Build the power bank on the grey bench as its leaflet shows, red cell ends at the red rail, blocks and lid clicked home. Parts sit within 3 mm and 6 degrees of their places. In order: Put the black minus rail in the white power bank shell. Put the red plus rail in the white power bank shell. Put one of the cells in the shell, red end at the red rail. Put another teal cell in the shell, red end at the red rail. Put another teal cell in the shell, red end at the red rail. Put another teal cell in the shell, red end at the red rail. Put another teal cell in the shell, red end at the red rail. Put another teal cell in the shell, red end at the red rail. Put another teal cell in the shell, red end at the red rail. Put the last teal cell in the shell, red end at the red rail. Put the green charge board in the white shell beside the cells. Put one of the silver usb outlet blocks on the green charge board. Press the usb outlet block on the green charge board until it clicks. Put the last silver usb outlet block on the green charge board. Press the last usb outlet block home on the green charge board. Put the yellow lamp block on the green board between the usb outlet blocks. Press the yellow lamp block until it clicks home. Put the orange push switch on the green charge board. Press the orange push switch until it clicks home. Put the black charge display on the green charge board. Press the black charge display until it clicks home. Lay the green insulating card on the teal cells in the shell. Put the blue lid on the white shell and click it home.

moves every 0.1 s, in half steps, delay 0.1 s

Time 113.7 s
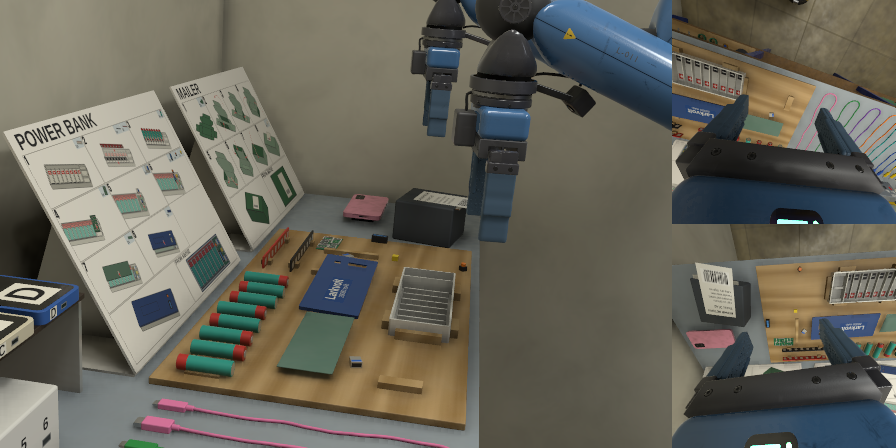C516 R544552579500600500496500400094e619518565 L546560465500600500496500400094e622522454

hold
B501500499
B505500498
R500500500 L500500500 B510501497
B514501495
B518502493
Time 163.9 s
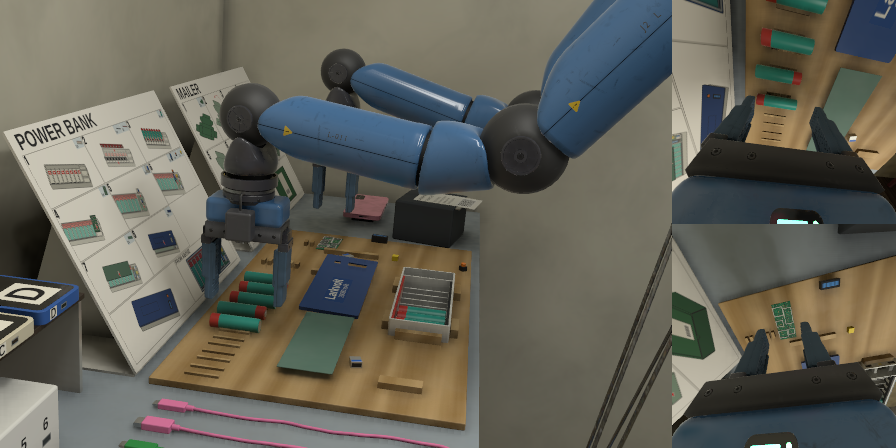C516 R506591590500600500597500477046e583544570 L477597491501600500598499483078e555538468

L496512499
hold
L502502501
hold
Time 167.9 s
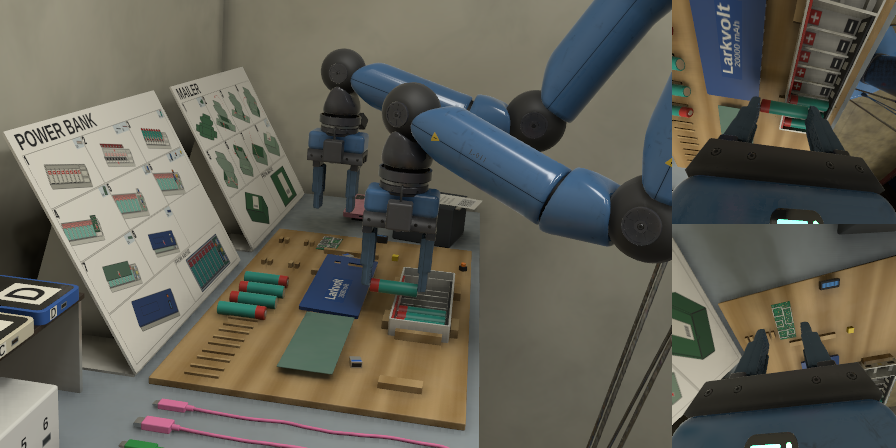C516 R506591590500600500597500477046e583544570 L530595509500600500599500483064e591554463

L545508516
L522508507
R500500500
hold
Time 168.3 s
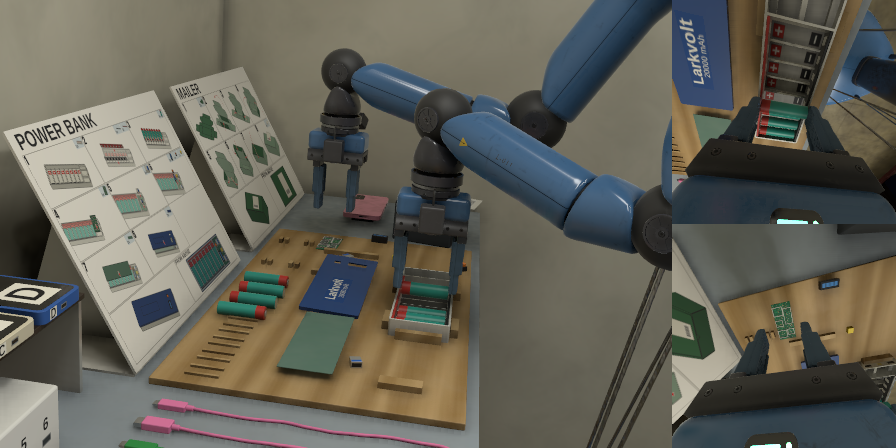C516 R506591590500600500597500477046e583544570 L538596512500600500599500483064e597555461

L500500500
hold
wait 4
L500502500
L500506500
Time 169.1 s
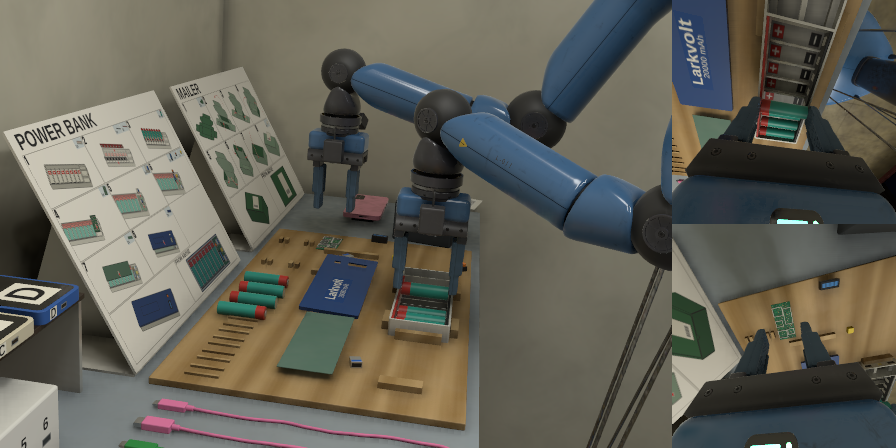C516 R506591590500600500597500477046e583544570 L538596512500600500599500483064e597555461

L500510500
L500512500
L500512500
L500512500
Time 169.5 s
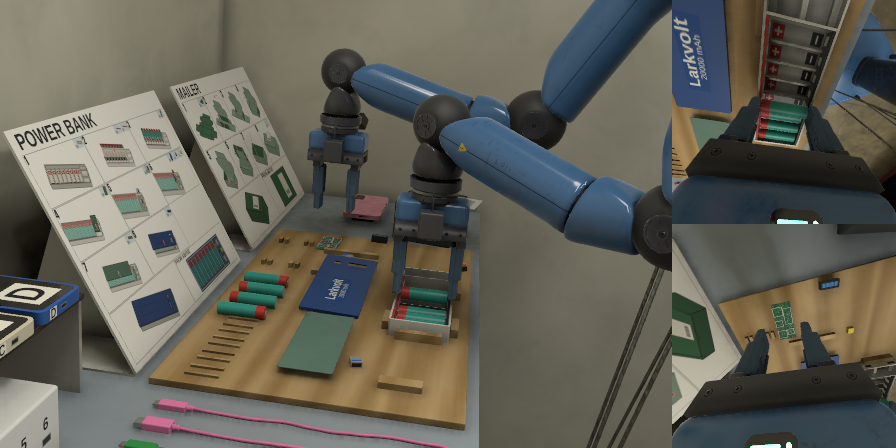C516 R506591590500600500597500477046e583544570 L538598512500600500599500483064e597555460

L501510498
L500506500500502500510
L500502500500502500508
hold
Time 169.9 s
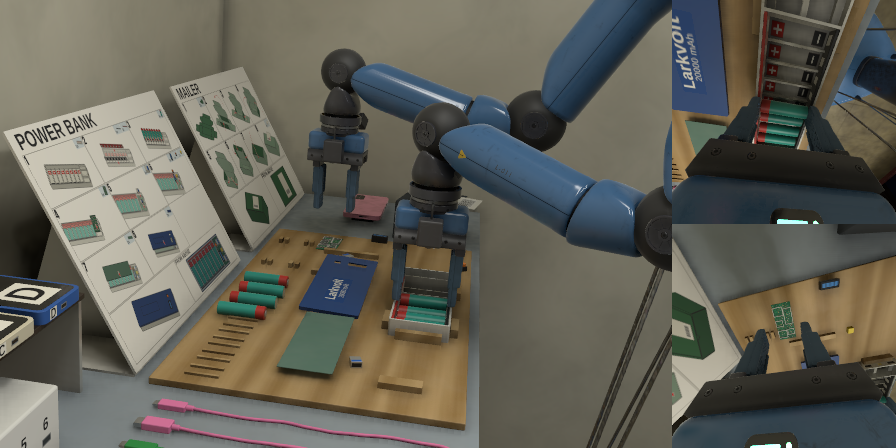C516 R506591590500600500597500477046e583544570 L538601512500600500598500483064e597555460

hold
hold
hold
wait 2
L500490500
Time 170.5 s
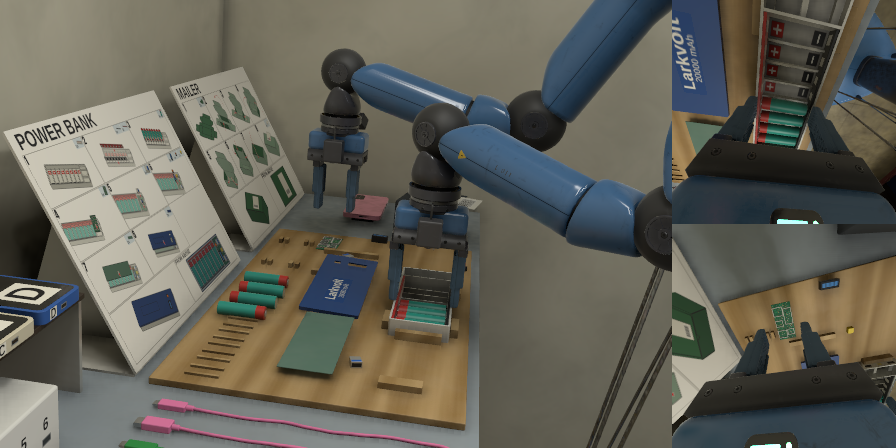C516 R506591590500600500597500477046e583544570 L538601512500600500598500483072e597555460

L500482500
L491476498
L478476496500500500506
L452484491
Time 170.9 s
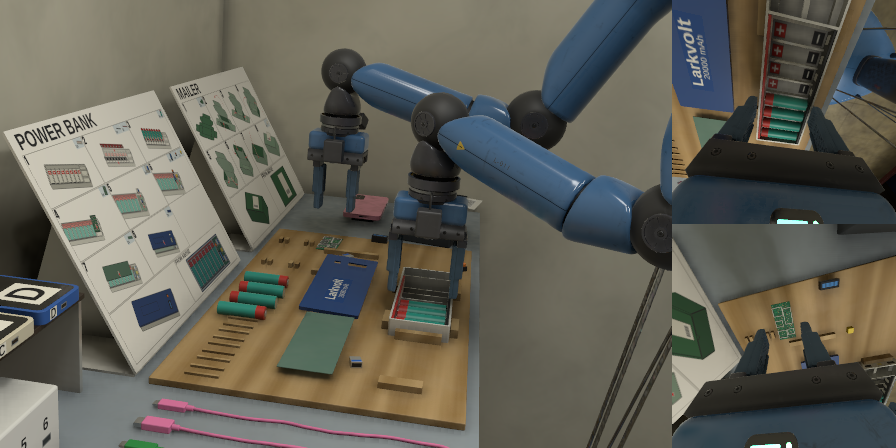C516 R506591590500600500597500477046e583544570 L537597512500600500598500483072e597555461

L425492487
L408498484
L399500482
L394498481
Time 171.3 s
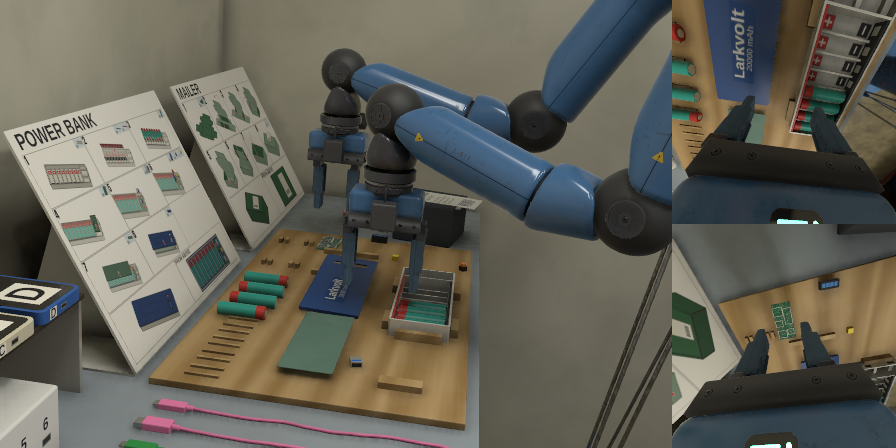C516 R506591590500600500597500477046e583544570 L520595509501600500598499483078e587553465

L396498483
L396498483
L397498481
L399500482
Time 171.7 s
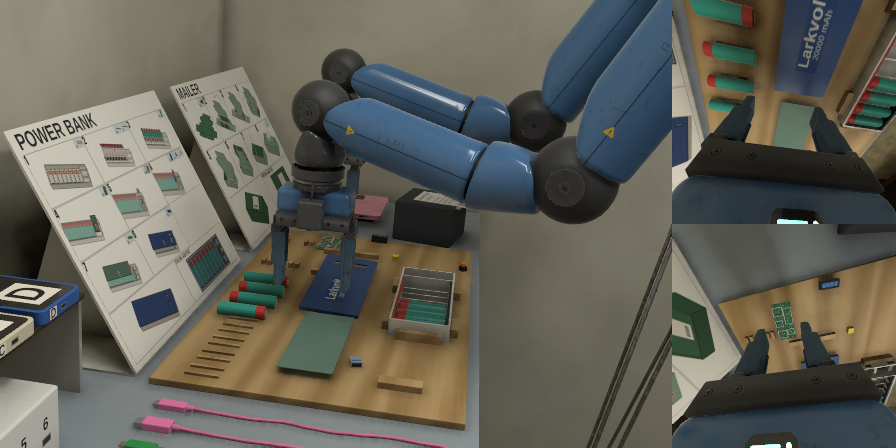C516 R506591590500600500597500477046e583544570 L496595505501600500598499483078e570546470

L406502485
L430508488
L456514492499498502500
L480514497
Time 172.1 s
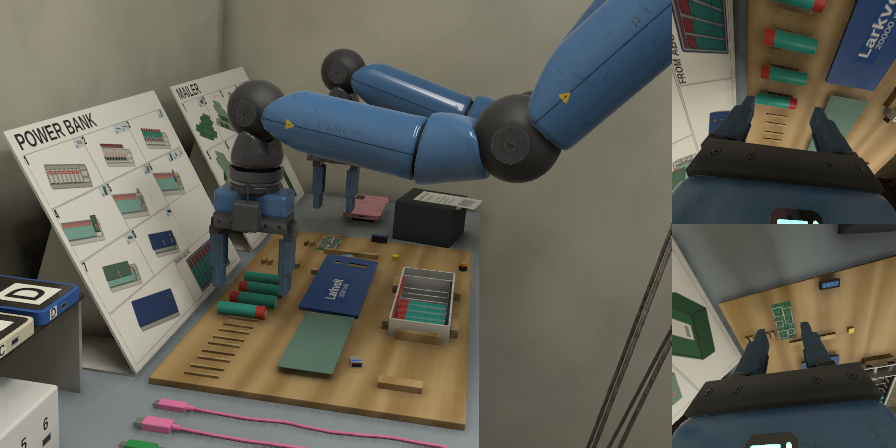C516 R506591590500600500597500477046e583544570 L479597502501600500599499483078e554536473

L494510501
L500506500
hold
hold
hold
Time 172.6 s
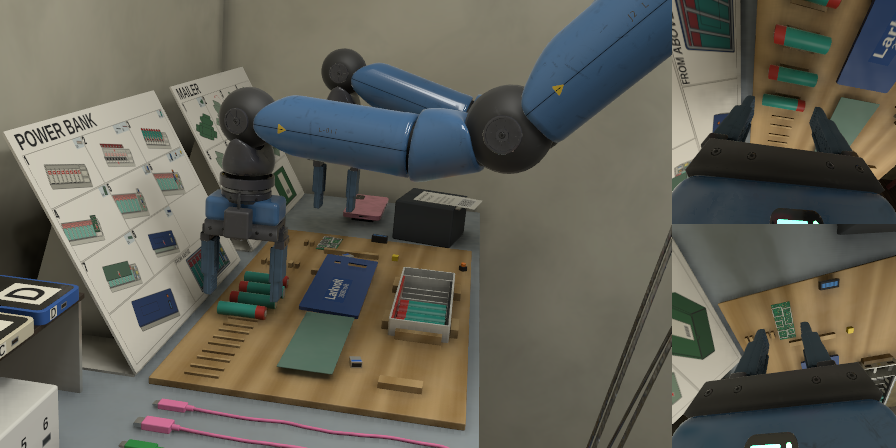C516 R506591590500600500597500477046e583544570 L477599502500600500599500483078e551534473

hold
L502500501
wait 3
L501504498
L501510498
L500516500
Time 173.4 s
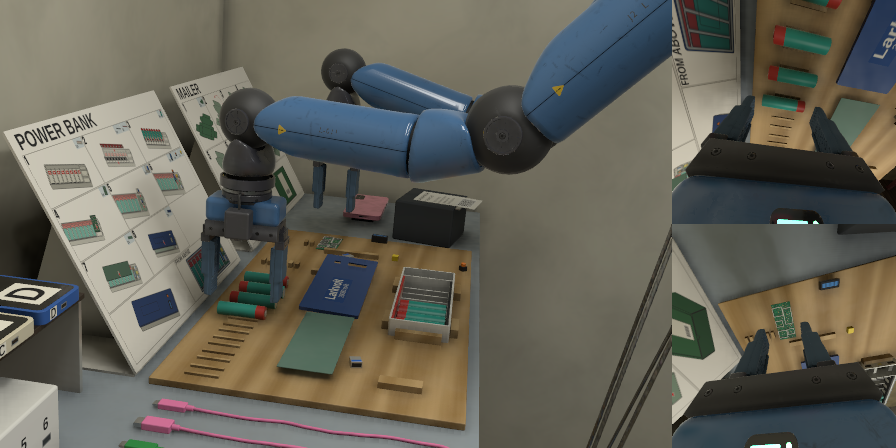C516 R506591590500600500597500477046e583544570 L477599502500600500599500483078e551534473

L500518500
L500514500
L500508500502502501482
hold
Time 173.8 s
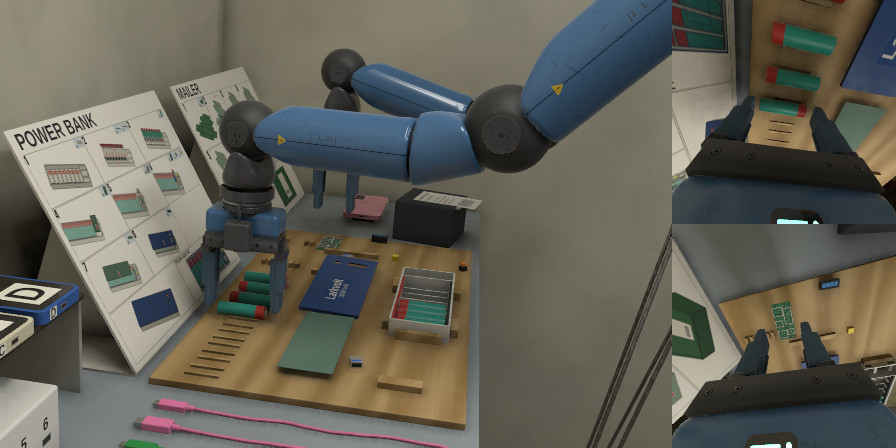C516 R506591590500600500597500477046e583544570 L477603502500600500599499483078e551533474

L502500501500500500500
hold
L500500500
hold
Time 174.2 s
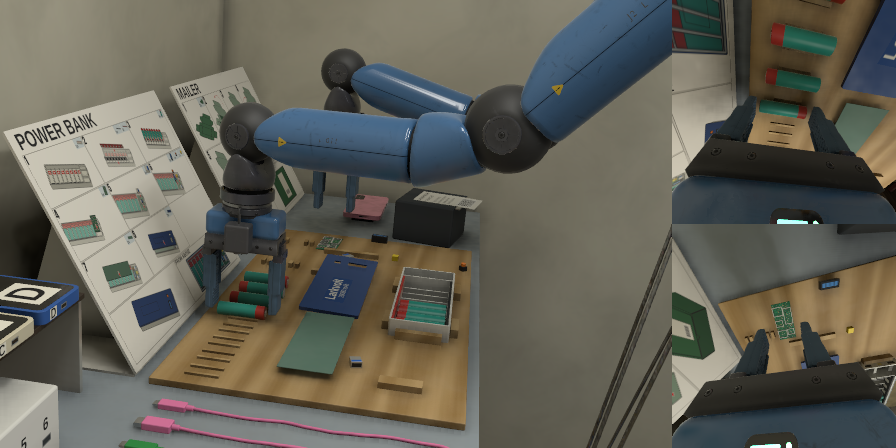C516 R506591590500600500597500477046e583544570 L477603502500600500599500483067e551534474

L500498500
L500490500
L501480498
L506466499500506500500
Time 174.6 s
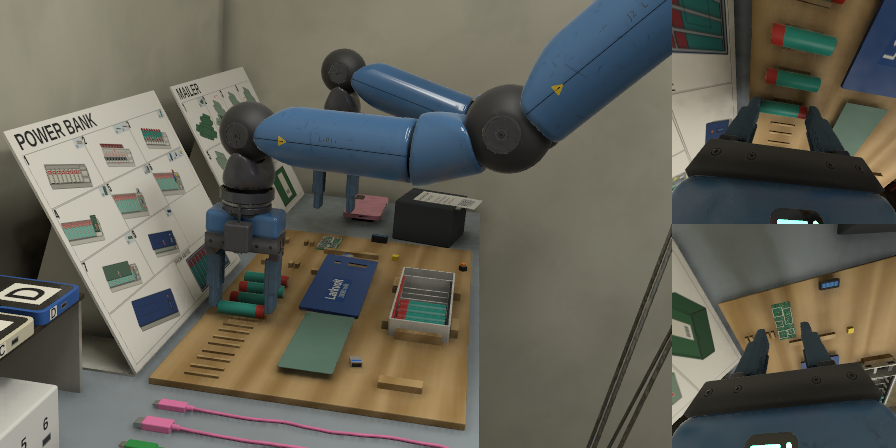C516 R506591590500600500597500477046e583544570 L477603502500600500599500483064e551534474

L515460504500518500500
L533468509500544500500
L548482513500572500500
L562494516500590500500
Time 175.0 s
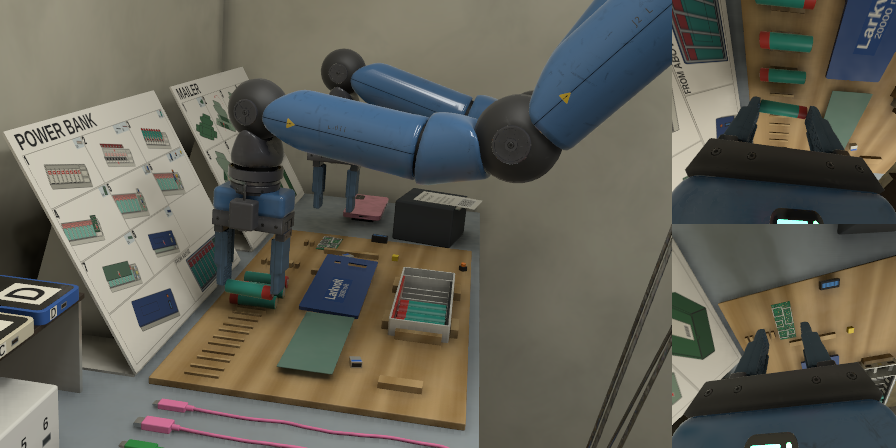C516 R506591590500600500597500477046e583544570 L480595503500600500594500466064e555537473

L571498518498600499500
L571500518498604499500
L571500518500604500500
L573500519500606500500
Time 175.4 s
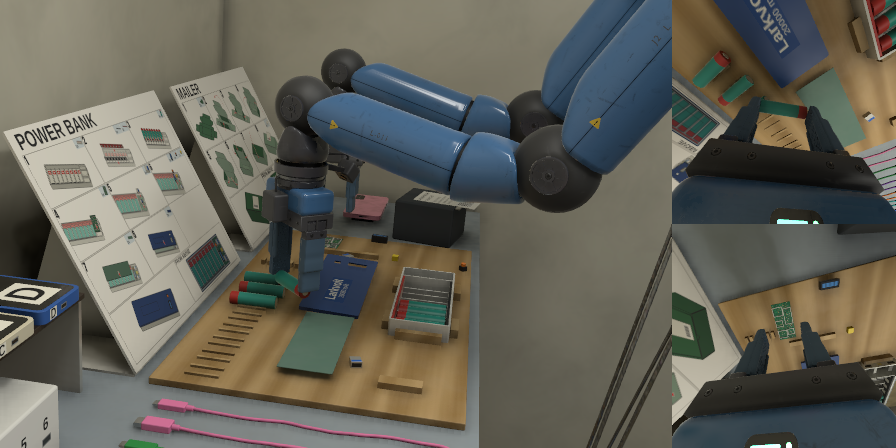C516 R506591590500600500597500477046e583544570 L495594506500600500547500412064e567544472

L571500518498606499500
L571500518500604497500
L571500518500604497500
L571500518500606500500
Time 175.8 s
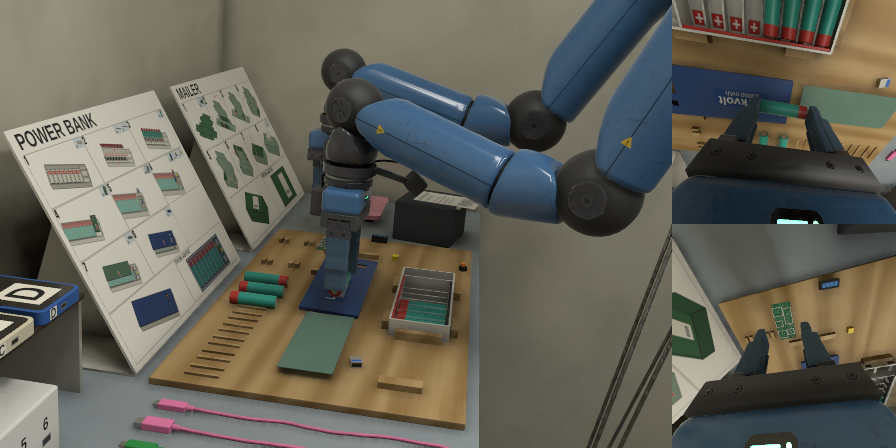C516 R506591590500600500597500477046e583544570 L511595510500600500469500405064e578549469

L573500519500606500500
L573500519500604500500
L571502518500604500500
L564504515498594499500
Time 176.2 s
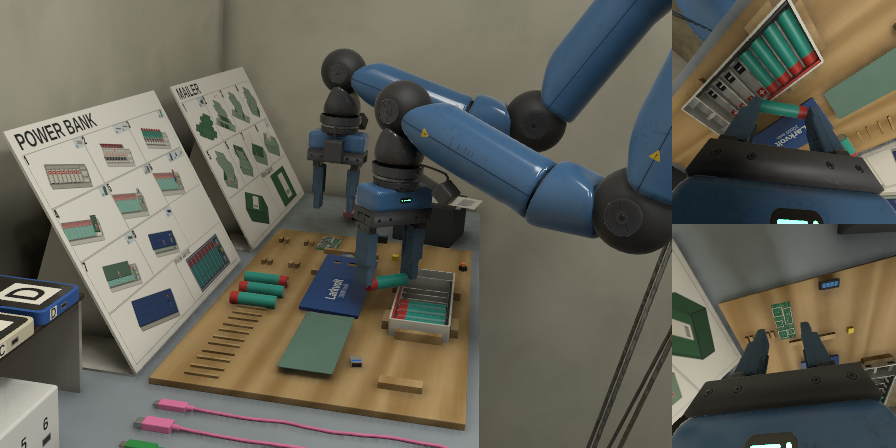C516 R506591590500600500597500477046e583544570 L527594514499600500410499456064e589553466

L553504512500578497500
L534506508501552498500
L516508505500526500500
hold
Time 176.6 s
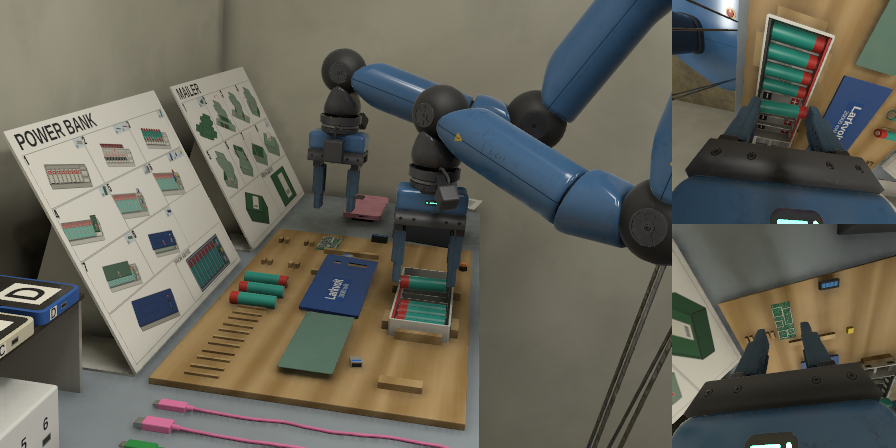C516 R506591590500600500597500477046e583544570 L538596517500600500401500513064e595554463

hold
hold
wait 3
L501502498
L503506500
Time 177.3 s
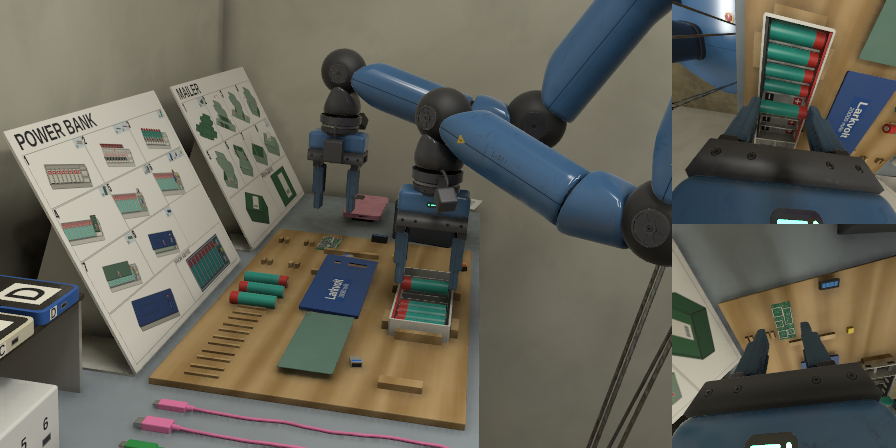C516 R506591590500600500597500477046e583544570 L539596517500600500401500517064e595554463

L502510501
L500512500
L500512500
L500512500
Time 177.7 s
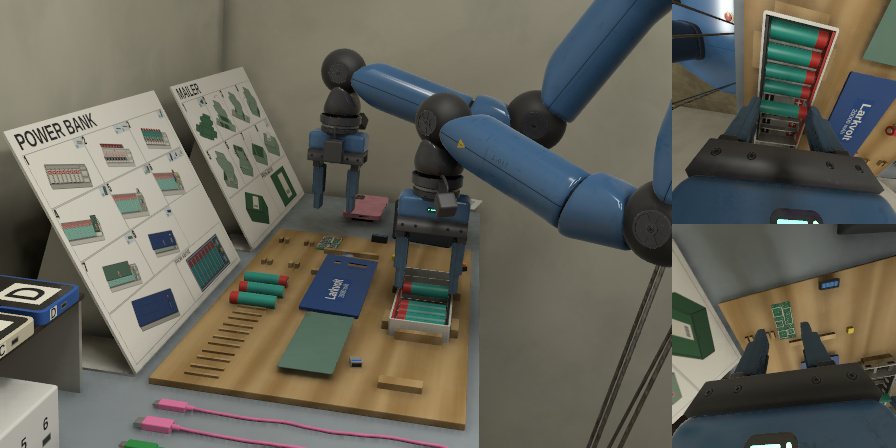C516 R506591590500600500597500477046e583544570 L539598517500600500401500517064e596554463

L500508500
L500506500500502500510
L501502498500500500508
hold
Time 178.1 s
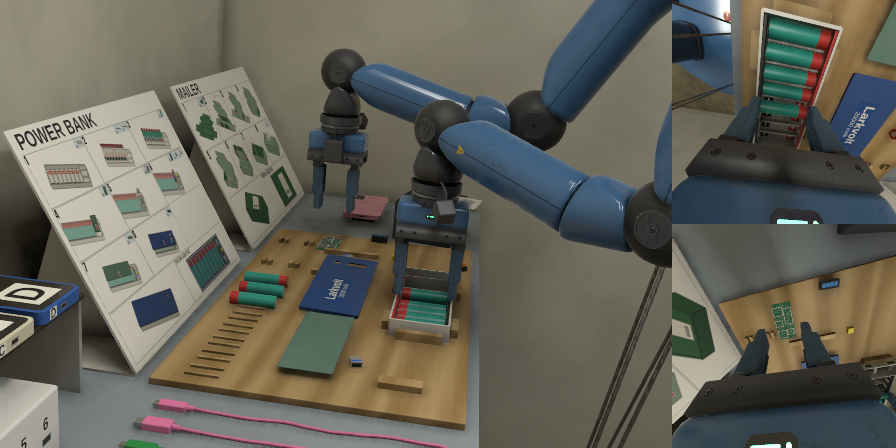C516 R506591590500600500597500477046e583544570 L539600517500600500402500518064e596554463

L500500500
hold
hold
hold
hold
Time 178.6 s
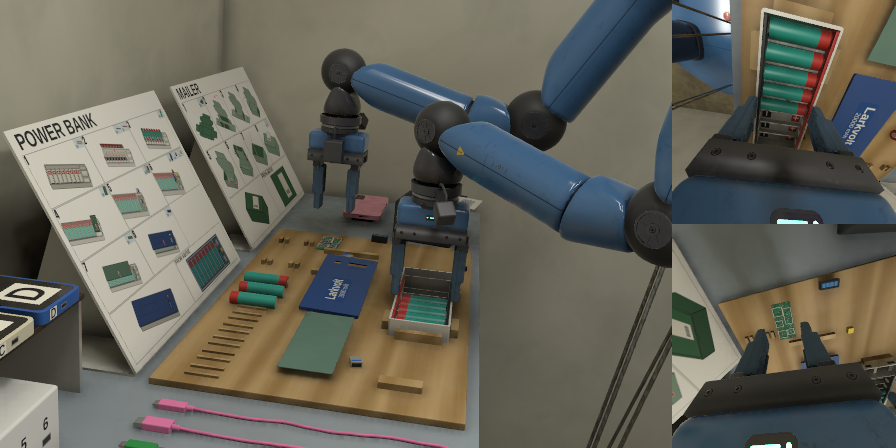C516 R506591590500600500597500477046e583544570 L539601517500600500401500517072e596554463

hold
L500490500
L500482500
L493476500
L481476498500500500506
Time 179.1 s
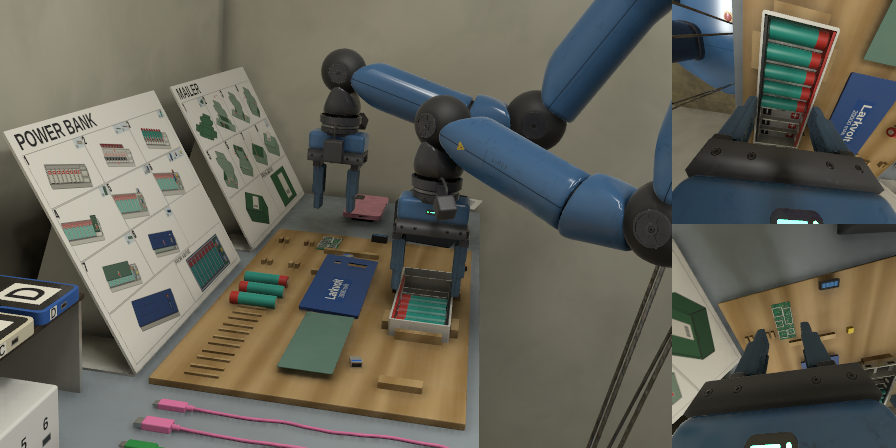C516 R506591590500600500597500477046e583544570 L539598517500600500401500517072e596554463

L454484495
L429492492
L410496490
L400500491
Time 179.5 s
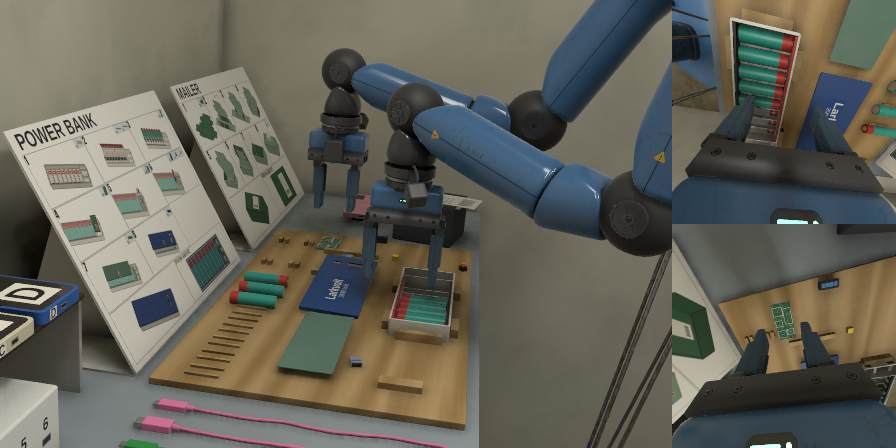C516 R507591590500600500597500477046e583544570 L527595516500600500401500517078e589553466

L396500490
L397498488
L397498491
L397498491
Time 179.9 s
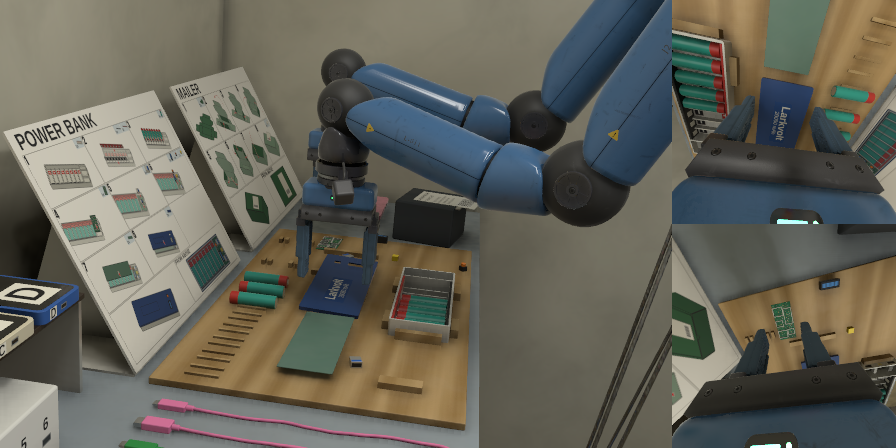C516 R506591590500600500597500477046e583544570 L504595514501600500401501517078e574547473

L403500490
L410502490
L432508494
L458514496
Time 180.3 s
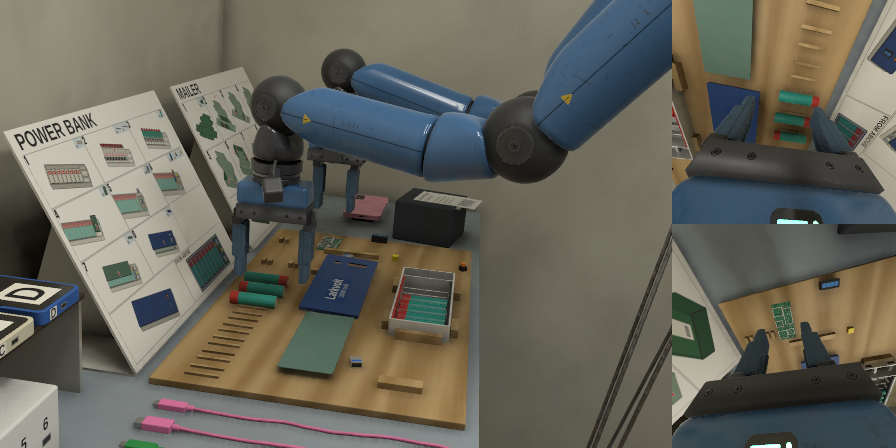C516 R506591590500600500597500477046e583544570 L483596512501600500401501517078e557537477

L481516498
L494510501
L500504500
hold
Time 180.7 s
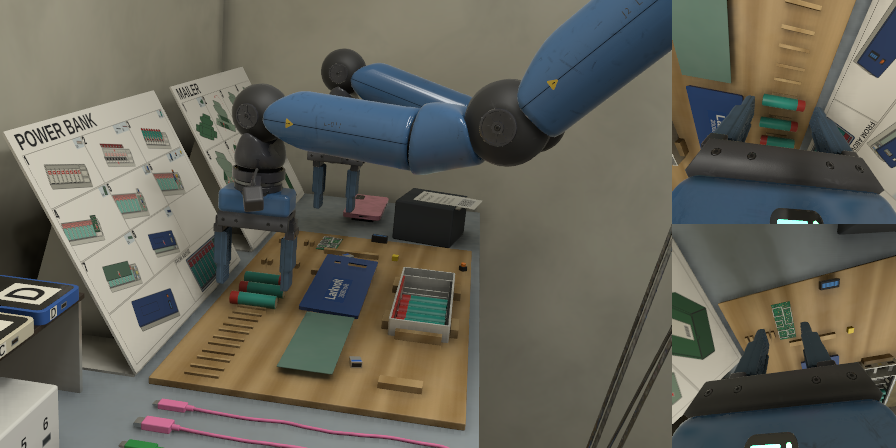C516 R506591590500600500597500477046e583544570 L480599512500600500401500517078e552532478

hold
hold
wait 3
L500504500
L500510500
